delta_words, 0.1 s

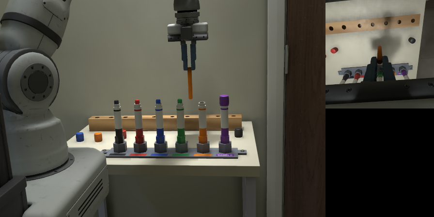R 69 143 1146, 0 100 0, 99 0 -17, 11. Base. Camera 353, -1 23 97, 100 5 0

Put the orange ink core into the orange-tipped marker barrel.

R right 6 up 24 near 51 tipaway 0 close 3 B500500500
